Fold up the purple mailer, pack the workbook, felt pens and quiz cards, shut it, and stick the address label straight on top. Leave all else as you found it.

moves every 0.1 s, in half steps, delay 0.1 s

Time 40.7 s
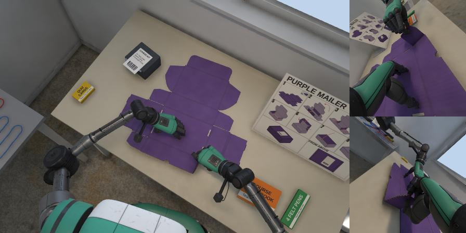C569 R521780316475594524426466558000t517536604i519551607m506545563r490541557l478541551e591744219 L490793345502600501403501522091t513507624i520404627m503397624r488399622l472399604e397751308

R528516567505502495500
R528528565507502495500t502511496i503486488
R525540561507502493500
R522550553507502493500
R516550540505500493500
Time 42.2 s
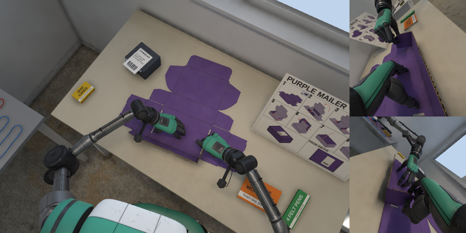C569 R525780327479594528425466557000t519535604i520553608m506545563r490543556l478542551e588750227 L490793345502600501403501523091t514507624i521404627m504397624r488399622l472399604e397751308

R503456504493518493500t499492502i498512500m500499504r500498504l500498503
R525486531495518493500t498487501i498516499m500500506r500499503l500499503 L494532501
R542512551497516492500t497483504i498519499m500500506r500498507l501498506 L498510500
R551524559497516492500t497485509i497518504m500500506r500500504l501499503 L503488504
R551530561499514492500t497489507m500499505r500500504 L521480531
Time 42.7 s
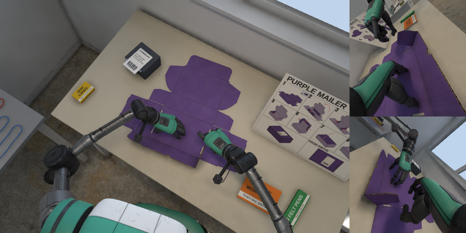C569 R530774332489596527433473569025t516519608i517573608m506544569r490541561l478540555e589746229 L490793345501600500403501523087t514503625i520404627m504399625r488399622l472399604e397751308

R553528559501514492500t497495502i498506503m500499504r500500502l500500502 L541480561t501497501
R552528555501514492500t499499498r500500502 L554488579500502500500t500509498i501490497m500499500
R550528555499514492500t501500497m500500501r500500502 L552496581
R534520538499510494500r500500502l500500502 L534500554
Rr500499501
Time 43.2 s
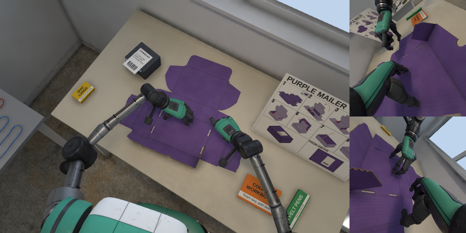C569 R544782347499597526440478577035t515512611i515581612m506543574r490541565l478540558e585750238 L501790362500600499403500523090t515506624i521402627m504400625r488399622l472399604e416746315

Rr500499501
Rl501499501
hold
hold
R521510519500506498500 L503516510
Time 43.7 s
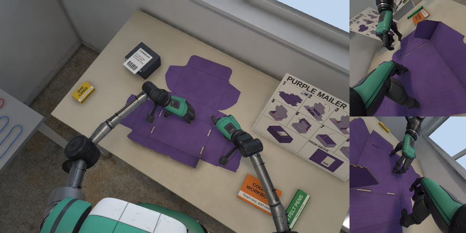C569 R544782347500596527441478578035t515512610i515581612m506543574r490540566l479539560e585750238 L501790362500600500403500523091t515507624i521402627m504400625r488399622l472399604e416746315

R538518539499512494500 L506532515500502500500
R550526553499514492500 L506542511
R550528555499514492500 L503540504
R546532550499512492500 L498542500i500494498m498498501
R537534545499510494500 Lt500498501i500493497m498496501
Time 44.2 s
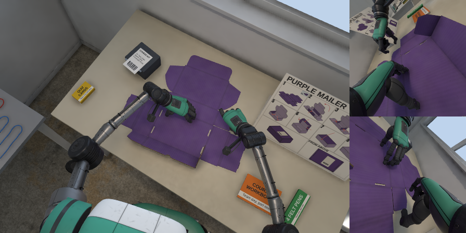C569 R554786357507596526448482583035t515512610i515581612m506543574r490540566l479539560e582751244 L502793364502600501403502524091t515509624i521403627m505403624r488399622l472399604e420746315

R523538531499506496500 Li500492497
R510538515 Lt500497501i500491496m498494502
R503534506 Lt500496501i500490495
R503526504 Li500490495m497493502
R501518506 Li500497497m497492502
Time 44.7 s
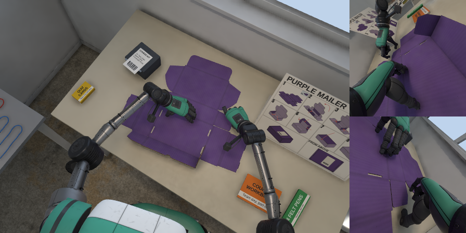C569 R558794362510596525450483585035t515512610i515581612m506543574r490540566l479539560e579753248 L502793364502600501403502525095t515509624i521395624m505403624r488399622l472399604e420746315

Rt500500501 Lt500495501i500504501
R501512506 Li500507503m497491502
Rt501499502 Lt500495501m497490502
Lm496490502
R499512508 Lt500494502i500501501m496489502
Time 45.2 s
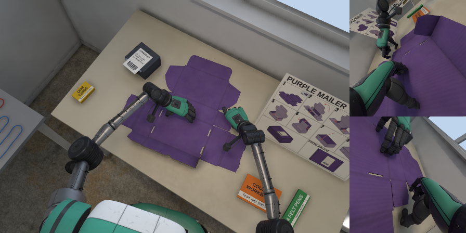C569 R558794362510596525450483585034t514513610i515581612m506543574r490540566l479539560e579753248 L502793364503600501403502525092t515508624i521399625m505402625r488399622l472399604e420746315

R494510511t502499502 Lm496489501
R488508512t502499502 Lt501495501
R484506514t503499502 Lm496488500
R488506512
R493506509 Lt501495501m496488500
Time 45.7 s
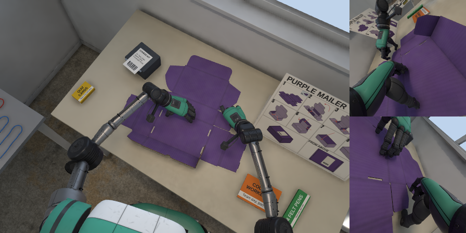C569 R555793363510596525450483585037t514511611i515581612m506543574r490540566l479539560e578754250 L502793364503600501403503525092t515507624i521400626m504401626r488399622l472399604e419747315

R497508507t503501501 Lm496488500
Lt501494501m496488500
Rt504502500 L498542502497498507500
hold
Rt505503499
hold
R497508507501502508500t505503499
R495506507504502514500t505503499 Lt500493502
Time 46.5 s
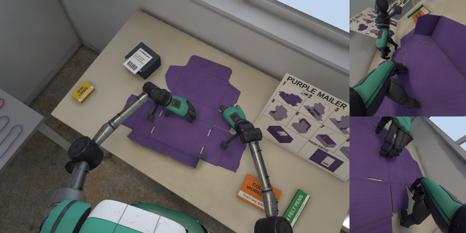C569 R555793363510596525450483585036t514511612i515581612m506543574r490540566l479539560e577754250 L502793364502600501403502524094t515508624i521400626m503398625r488399622l472399604e420746315

R495498507507500519500 Lm498492501
R495490507509500521500t505504499
R493484509509500519500 Lm498493501
R491480509506500515500 Lm498494501
R487478510504500514500t506505498 Lt499492502m498495501
